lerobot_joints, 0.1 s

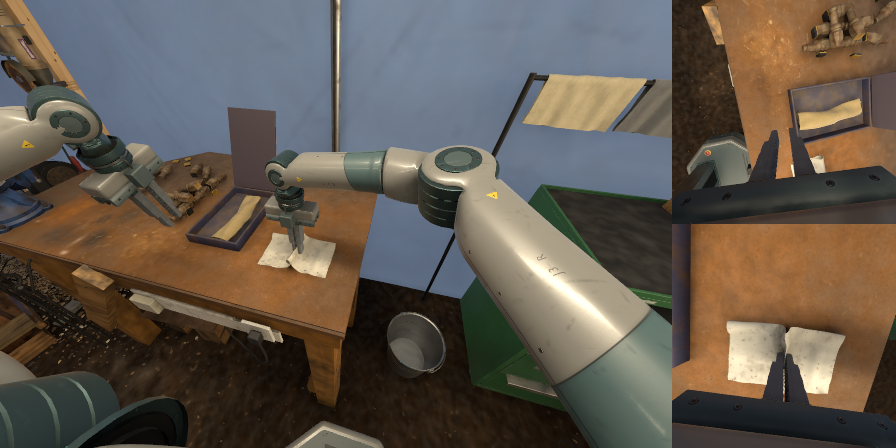R joints 94 -18 -104 64 -80 78 80, 552 252 75, 0 0 -100, 2 -100 0, 4. L joints 116 90 -99 121 -87 94 -59, 449 529 220, 21 0 -98, 98 0 21, 20. Torso joints 712. Base. Head 15 42. Camera 136 26 592, 71 19 -67, 26 -97 0
{"right_j1.pos": 94.4, "right_j2.pos": -18.4, "right_j3.pos": -103.5, "right_j4.pos": 64.4, "right_j5.pos": -79.8, "right_j6.pos": 78.3, "right_j7.pos": 80.0, "right_grip.pos": 3, "left_j1.pos": 116.0, "left_j2.pos": 90.5, "left_j3.pos": -98.6, "left_j4.pos": 120.9, "left_j5.pos": -87.5, "left_j6.pos": 94.5, "left_j7.pos": -59.3, "left_grip.pos": 16, "t1.pos": 712.4, "forward.pos": 0.0, "left.pos": 0.0, "turn_left.pos": 0.0, "pan.pos": 14.9, "tilt.pos": 42.1}

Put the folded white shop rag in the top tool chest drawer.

{"right_j1.pos": 96.2, "right_j2.pos": -17.7, "right_j3.pos": -102.2, "right_j4.pos": 65.6, "right_j5.pos": -79.0, "right_j6.pos": 79.1, "right_j7.pos": 80.9, "right_grip.pos": 4, "left_j1.pos": 116.0, "left_j2.pos": 90.5, "left_j3.pos": -98.6, "left_j4.pos": 120.9, "left_j5.pos": -87.5, "left_j6.pos": 94.4, "left_j7.pos": -59.3, "left_grip.pos": 16, "t1.pos": 712.5, "forward.pos": 0.0, "left.pos": -0.1, "turn_left.pos": 0.0, "pan.pos": 14.9, "tilt.pos": 42.1}
